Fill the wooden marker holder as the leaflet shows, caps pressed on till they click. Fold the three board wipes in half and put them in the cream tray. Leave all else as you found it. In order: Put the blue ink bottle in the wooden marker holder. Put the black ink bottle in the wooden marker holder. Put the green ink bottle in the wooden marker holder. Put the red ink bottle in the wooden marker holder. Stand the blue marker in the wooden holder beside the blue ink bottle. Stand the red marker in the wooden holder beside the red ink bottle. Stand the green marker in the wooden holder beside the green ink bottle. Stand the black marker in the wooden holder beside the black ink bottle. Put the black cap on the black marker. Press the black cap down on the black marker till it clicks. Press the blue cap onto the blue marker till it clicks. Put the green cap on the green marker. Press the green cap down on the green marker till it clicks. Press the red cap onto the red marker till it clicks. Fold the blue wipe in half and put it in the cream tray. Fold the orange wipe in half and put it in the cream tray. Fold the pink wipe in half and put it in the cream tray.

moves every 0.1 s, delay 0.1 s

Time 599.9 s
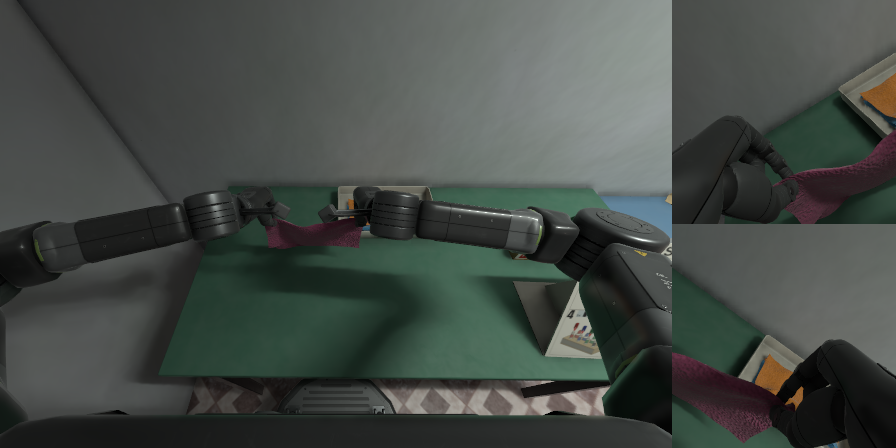C552 R516622349491598515495484599000t516540623i516555624m507545563r490543556l478542551e600579300 L466622349514598515499515401000t516458623i516444624m507455563r490457556l478458551e385573287 E500552

R518498512503500500500e513496492 L518498512503500500500
R519498513e511496493 L518498512
R518499512503500500500e511496493 L518498512502500500500
R518499512 L518499512503500500500
R518499512503500500500 L518498512503500500500
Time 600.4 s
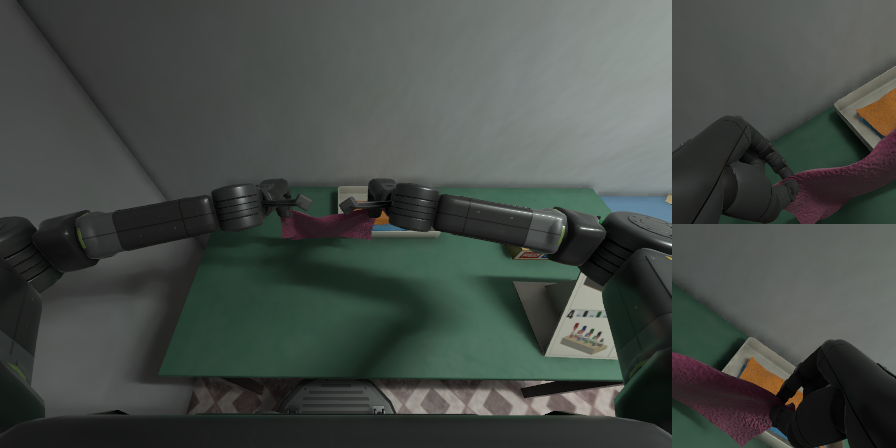C552 R525622356491598519495481598000t516540623i516555624m507545563r490543556l478542551e606577296 L474621356514597519499519402000t516458623i516444624m507455563r490457556l478458551e393576294 E500552

R518498513 L518498512503500500500
R517499512503500500500 L517498513
R517498512 L517499512503500500500
R518498512503500500500 L518498512503500500500
R518498513503500500500 L518499512503500500500e518501512
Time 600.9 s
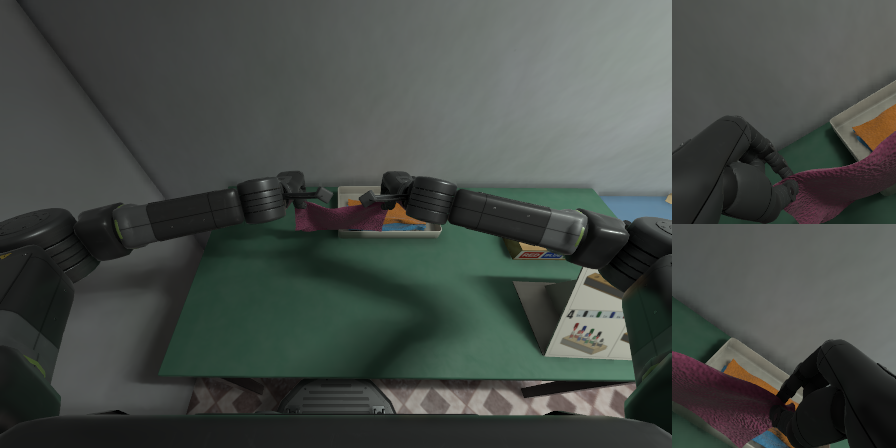C552 R534621362491597523495477597000t516541622i516555624m507545563r490543556l478542551e611576292 L483621363514596523499523403000t516458623i516444624m507455563r490457556l478458551e401578300 E500552

R518499512 L517498513
R517499512502500500500 L517498512503500500500
R517498512503500500500 L518498512503500499500
R517498513503500500500 L518499512503500499500
R517498512503500500500 L517499512503500500500
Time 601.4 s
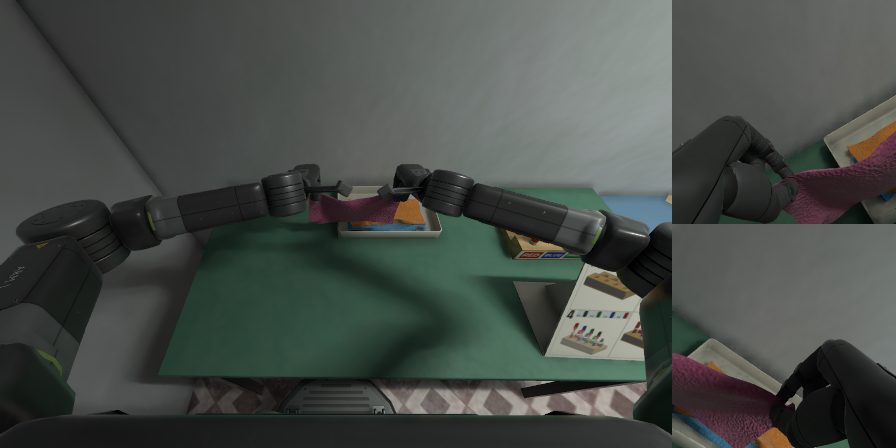C552 R542621369491596527495473596000t516541622i516555624m507545563r490543556l478542551e614575289 L492621369514595527499527404000t516458623i516444624m507455563r490457556l478458551e409579305 E500552

R518498512e506494496 L516498512
R517499512502500500500e506494496 L517498512502500500500
R517498513503500500500 L517498512503500500500
R516499513503500500500 L517498512503500500500
R516498513503500500500 L516498513503500500500
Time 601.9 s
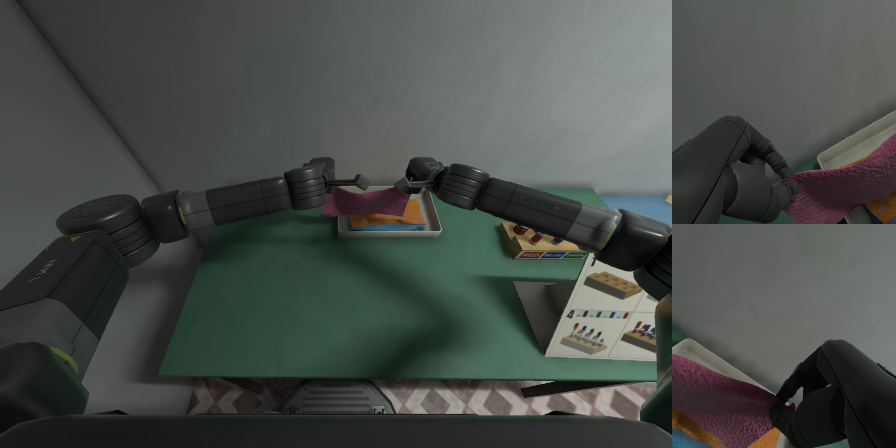C552 R551621376491595531495469595000t516541622i516555624m507545563r490543556l478542551e617573287 L500621376514594530499531405000t516458623i516444624m507455563r490457556l478458551e419580309 E500552

R515499513503500500500 L515498514503500499500
R515499514503500500500 L515499514503500499500e518498506
R514499515503501500500 L513500515503500500500
R513499516503501500500 L512499516504500500500
R511500516503500500500 L511501516
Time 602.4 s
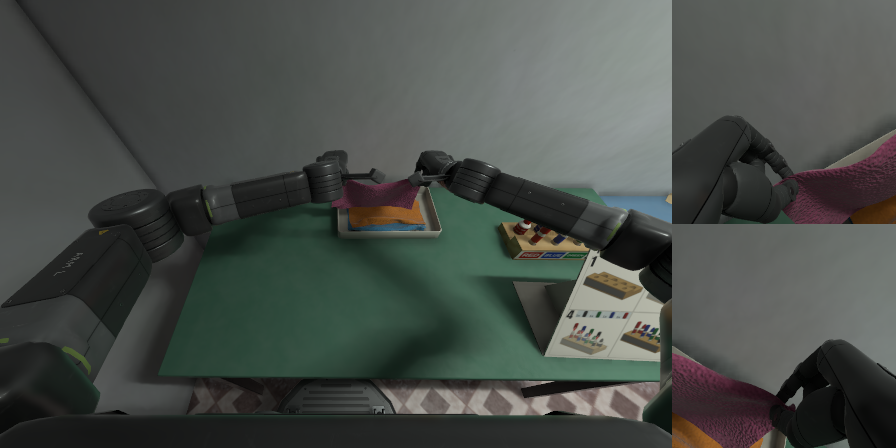C552 R558621384491593535495465593000t516541622i516555624m507545563r490543556l478542551e617573286 L507621384514593535499535406000t516458623i516444624m507455563r490457556l478458551e427580311 E500552

R510500517503500500500 L511500516503500499500
R510499517504500500500 L511500517504500500500
R510500517504500500500 L511500517504500500500
R510500517504500500500 L510501517504500500500
R509501518504500500500 L508501517504500500500
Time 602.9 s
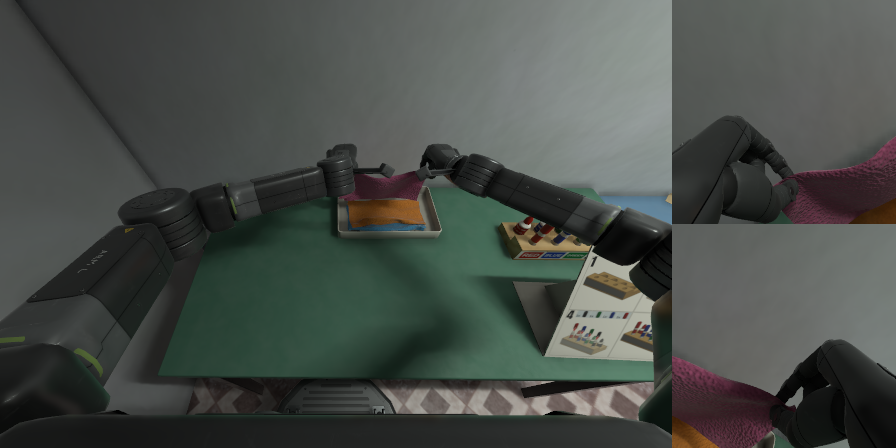C552 R564622393491591540495460591000t516541622i516555624m507545563r490543556l478542551e615574288 L513622393514591539499540408000t516458623i516444624m507455563r490457556l478458551e436581312 E500552

R508501518504500500500 L507502518504500500500
R506502519503500500500 L506502518504500499500e519498503
R504503519503500499500 L504503519504500499500
R503504519504500499500e488502511 L503503519504500500500
R502504518504500500500e487504510 L502503518503500500500
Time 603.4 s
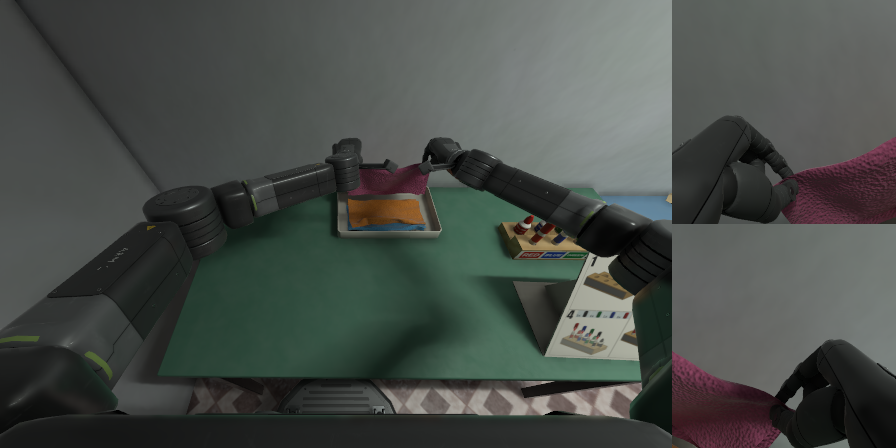C552 R567624403492589545495455589000t516541622i516555624m507545563r490543556l478542551e611576292 L517623403514588545499545411000t516458623i516444624m507455563r490457556l478458551e445580313 E500552

R501503517504500500500 L501504516503500500500
R500503513 L500503513503500500500
R500502510502500500500 L500502510
R500501507 L500500507
R499500504 L500500504501499500500
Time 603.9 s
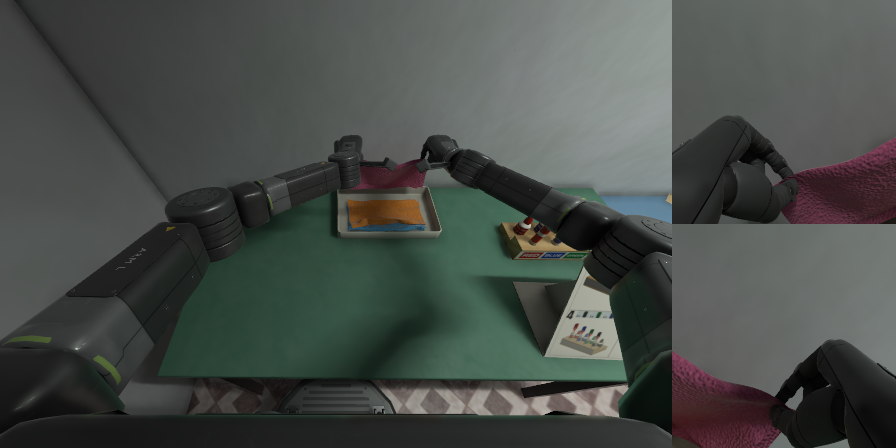C552 R568626409491587548495452587000t516541622i516555624m507545563r490543556l478542551e607578295 L517626409514587547499548412000t516458623i516444624m507455563r490457556l478458551e451580312 E500552

hold
R499498499 L499499499501500499500
R499498499501500500500
hold
hold
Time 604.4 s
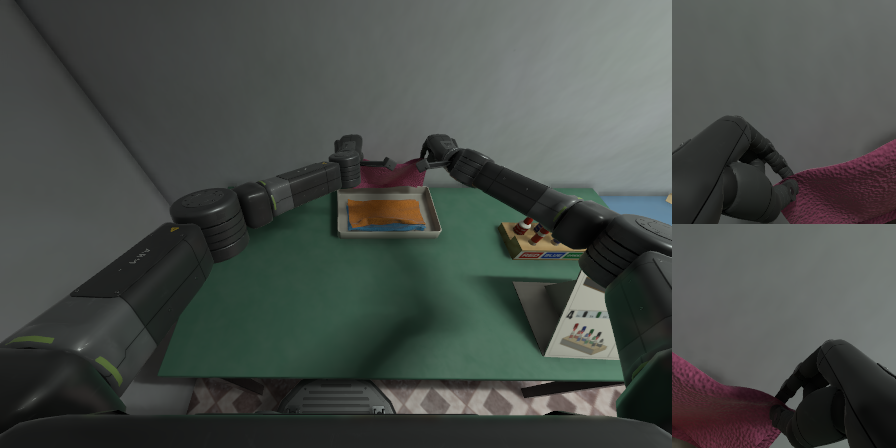C552 R568626410491587549495451587000t516541622i516555624m507545563r490543556l478542551e605578295 L518626410515586548499549413000t516458623i516444624m507455563r490457556l478458551e452581312 E500552

hold
hold
hold
R498498498 L497498498
R497498497
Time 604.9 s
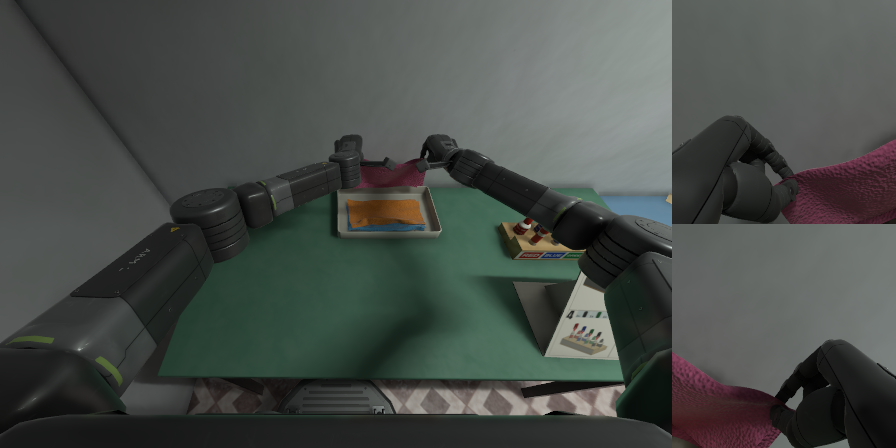C552 R568626410491587549495451587000t516541622i516555624m507545563r490543556l478542551e605579295 L517626410515586548499549413000t516458623i516444624m507455563r490457556l478458551e452581312 E500552

L497498498
hold
hold
hold
hold
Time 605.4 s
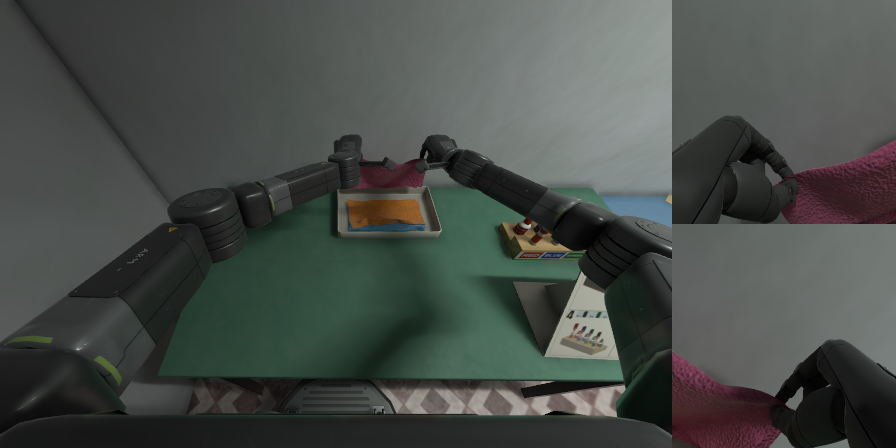C552 R568626410491587549495451587000t516541622i516555624m507545563r490543556l478542551e605579295 L517626410515586548499549413000t516458623i516444624m507455563r490457556l478458551e452581312 E500552

R499498499
hold
hold
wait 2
R499499499500501499500 L499500499500500501500
R499500499499501499500 L499501499
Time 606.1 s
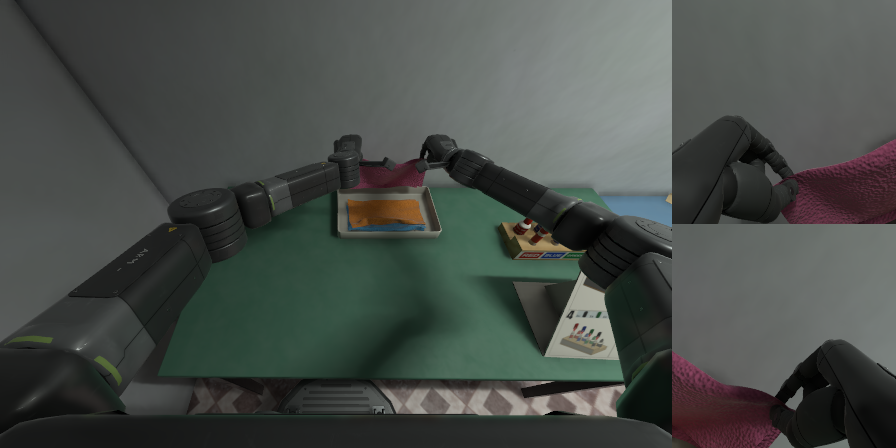C552 R568626410492587549495451587000t516541622i516555624m507545563r490543556l478542551e605579295 L517626410514586548499549413000t516458623i516444624m507455563r490457556l478458551e452581312 E500552

R499502499 L499503499499500500500
R500504499 L499504499
R499507499 L498507499
R500508500499500500500 L498509500499500500500
R500510500 L498511500
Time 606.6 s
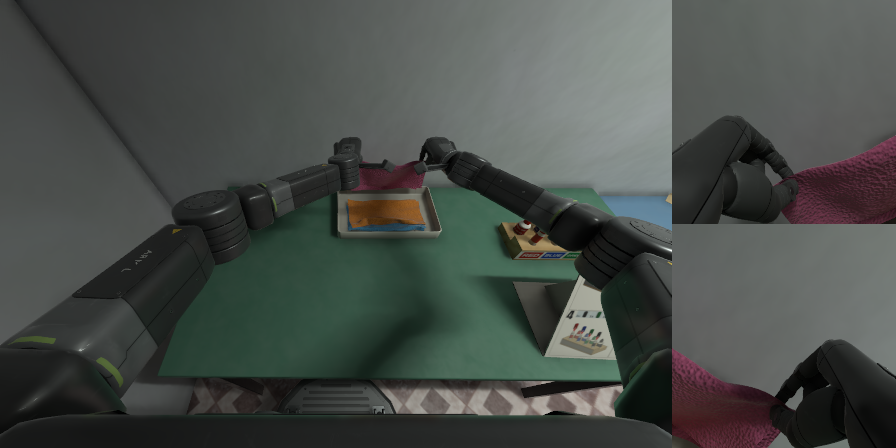C552 R568629410492588547495452588000t516541622i516555624m507545563r490543556l478542551e604580296 L517629410514587547499548412000t516458623i516444624m507455563r490457556l478458551e453582312 E500552

R500511500499500500500 L499511500499500500500
R500512499499500500500 L498512499
R500511499499500500500 L499512499499500500500
R499512497499500500500 L499512497
R498511495499500500500 L499511496499500500500
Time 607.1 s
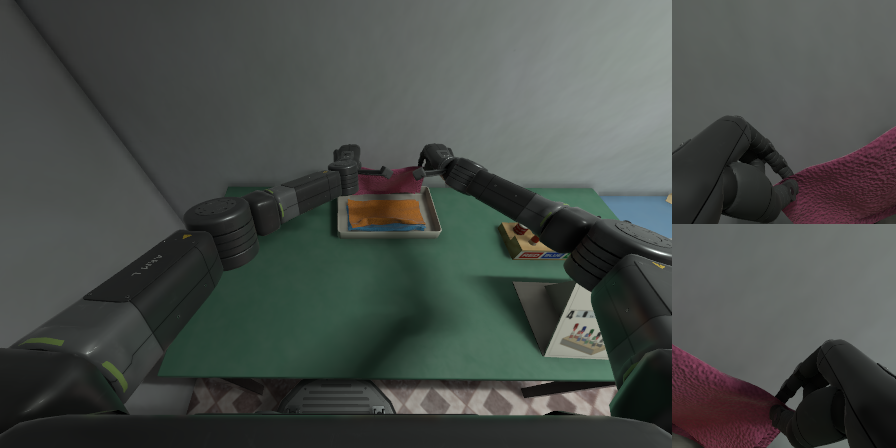C552 R568635410492589546495454589000t516541622i516555624m507545563r490543556l478542551e602582296 L517636410514588545499546411000t516458623i516444624m507455563r490457556l478458551e457584310 E500552

R499510493499500500500 L498510493499499500500
R499509492499500500500 L499509491498500500500
R500509490498500500500 L499509490
R499508490 L498509490499500500500
R499509489 L498509489499500500500
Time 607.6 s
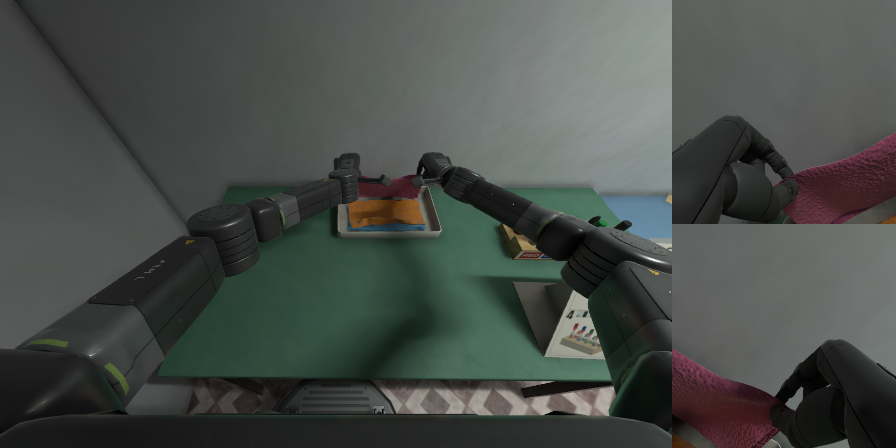C552 R568641407492590543496456590000t516541622i516555624m507545563r490543556l478542551e603585294 L517641407514589543499544410000t516458623i516444624m507455563r490457556l478458551e456587309 E500552

R499509489499500499500 L499508489
R499508489 L499508489498500500500e496503499
R499508489498500500500 L499508489e497502500
R499509489 L498508489498500500500
R499507489498500500500 L499508489
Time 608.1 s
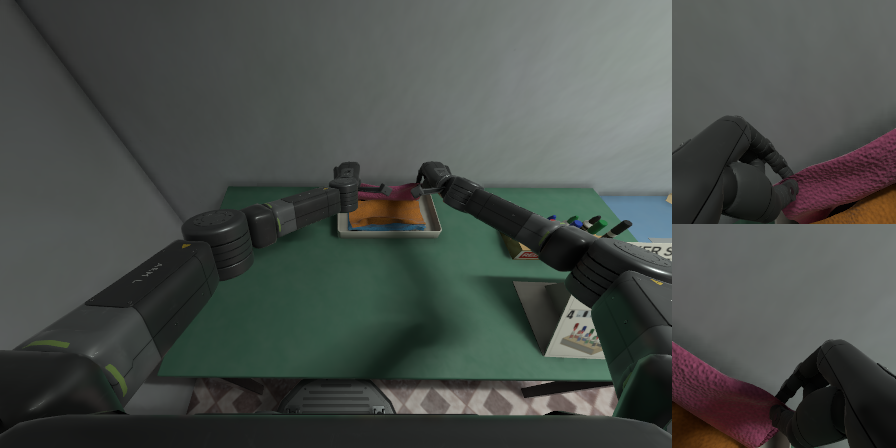C552 R568645402492591541495458591000t516541622i516555624m507545563r490543556l478542551e604587291 L516646402514590541499542409000t516458623i516444624m507455563r490457556l478458551e453589309 E500552

R499508488 L499508489498500500500
R499508489499500500500e503501497 L499508488
R499508489498500500500e503500497 L499508488498500500500
R499507489e503500497 L499508488
R499507488498500500500e503502495 L499507489498500500500
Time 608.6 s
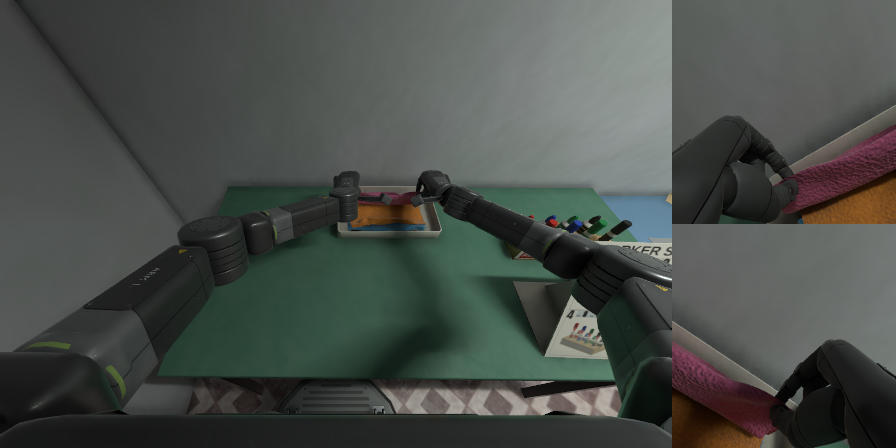C552 R568650397492592539495461592000t516541622i516555624m507545563r490543556l478542551e606589289 L517650397513591539499539408000t516458623i516444624m507455563r490457556l478458551e451592307 E500552

R499508488498500500500 L499508488498500500500
R499507488498500500500 L499508489498500500500
R499507489498500500500 L499508488498500500500
R499506488498500500500 L499506488498500499500
R499507488498500500500 L499506488498500499500
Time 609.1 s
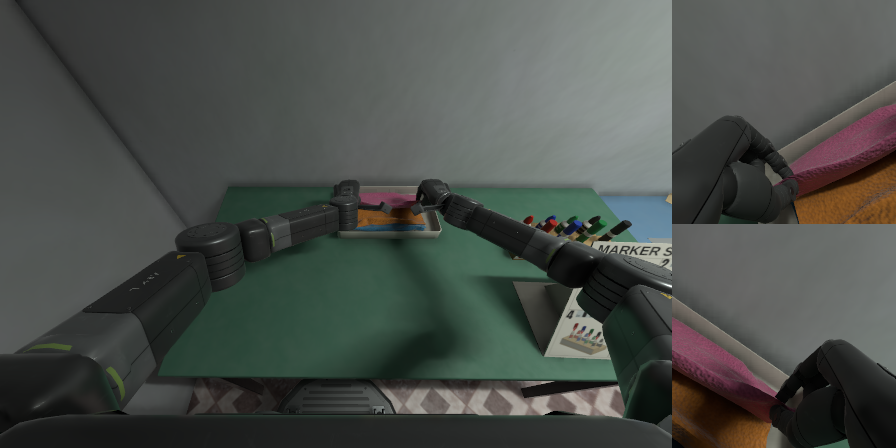C552 R568654391492593536496464593000t516541622i516555624m507545563r490543556l478542551e608590286 L516655391514593535499536407000t516458623i516444624m507455563r490457556l478458551e449594306 E500552

R499506487498500500500 L498506488498500500500
R499506487 L499506487
R500505488499500500500 L499505488499500500500
R499505489499500500500 L499505489499500500500
R499503491499500500500 L499504491499500500500
